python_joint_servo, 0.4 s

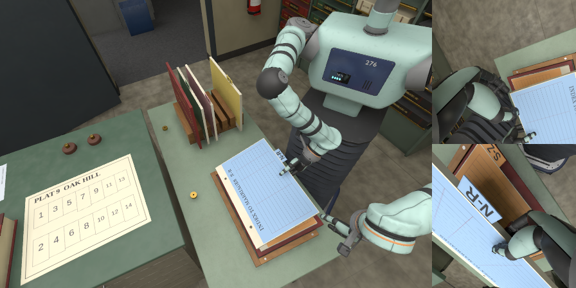R joints 99 12 -117 108 -152 98 126, 398 -61 966, 86 -46 -22, -19 11 -97, 5, tips 13 30 105, 18 48 105, 5 48 105. L joints 90 42 -85 57 156 -110 157, 546 126 1109, -20 -76 -62, 18 -65 74, 30, tips 12 -18 104, 17 -60 105, 3 -60 105. Torso joints 357. Base. Camera 860 62 1736, -45 -43 -78, -60 80 -9
right.servo_j([1.723, 0.207, -2.041, 1.881, -2.659, 1.706, 2.207])
right.gripper.move(0.005)
right.move_thumb(0.013, 0.030, 0.105)
right.move_index(0.018, 0.048, 0.105)
right.move_middle(0.005, 0.048, 0.105)
left.servo_j([1.578, 0.726, -1.481, 0.996, 2.714, -1.921, 2.738])
left.gripper.move(0.030)
left.move_thumb(0.012, -0.018, 0.104)
left.move_index(0.017, -0.060, 0.105)
left.move_middle(0.003, -0.060, 0.105)
torso.move(0.357)
base.move(0.000, 0.000, 0.000)

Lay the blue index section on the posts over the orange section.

right.servo_j([1.739, 0.175, -2.024, 1.902, -2.655, 1.745, 2.228])
right.gripper.move(0.000)
right.move_thumb(0.018, 0.063, 0.087)
right.move_index(0.016, 0.026, 0.095)
right.move_middle(0.004, 0.036, 0.099)
left.servo_j([1.578, 0.726, -1.481, 0.997, 2.714, -1.920, 2.738])
left.move_middle(0.004, -0.061, 0.105)
